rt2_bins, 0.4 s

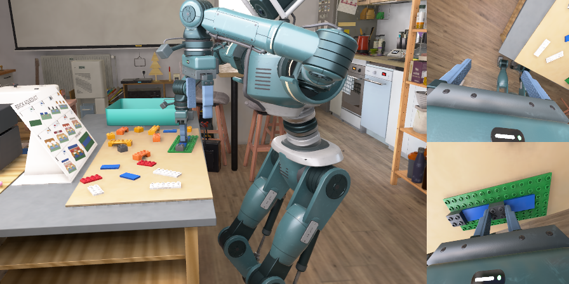R 264 -390 40, 0 0 -100, -42 -91 0, 30. L 401 272 303, 1 -1 -100, 0 -100 1, 110. Base. Camera 671 1127 487, -32 -90 -29, -94 34 -2

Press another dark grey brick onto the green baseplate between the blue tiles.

0 128 126 128 128 128 128 255 128 128 128 128 128 128 0 128 128 128
